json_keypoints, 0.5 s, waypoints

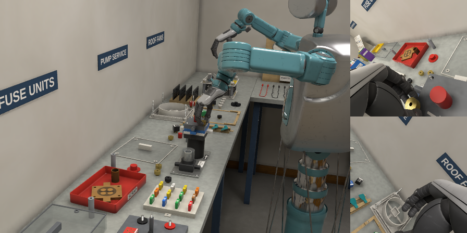R 473 -339 345, 0 0 -100, 97 26 0, 36, tips 14 21 124, 24 72 125, 6 73 125. L 453 198 177, 5 -1 -100, -48 -88 -1, 16, tips 16 -31 124, 24 -61 125, 6 -63 125. Base. Camera 190 1695 699, 23 -92 -32, -97 -26 4
{"right": {"points": [472.5, -339.3, 464.9, 446.0, -346.7, 344.8, 500.2, -332.2, 345.0], "thumb": [14.5, 21.5, 124.1], "index": [23.8, 72.5, 125.1], "middle": [6.3, 72.7, 125.3]}, "left": {"points": [447.6, 199.5, 297.2, 444.7, 182.5, 177.1, 462.1, 214.3, 177.6], "thumb": [15.6, -30.7, 123.7], "index": [24.2, -61.1, 125.3], "middle": [6.3, -63.0, 125.0]}, "base": [0.0, 0.0, 0.000]}

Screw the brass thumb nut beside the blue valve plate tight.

{"right": {"points": [472.4, -338.8, 465.0, 446.0, -346.4, 344.9, 500.1, -331.9, 345.1], "thumb": [14.6, 21.2, 124.1], "middle": [6.3, 72.8, 125.3]}, "left": {"points": [445.8, 200.1, 297.0, 441.2, 198.3, 176.6, 462.2, 199.1, 177.6], "thumb": [16.3, -42.2, 120.3], "index": [23.0, -53.6, 123.3], "middle": [6.2, -56.1, 122.6]}}
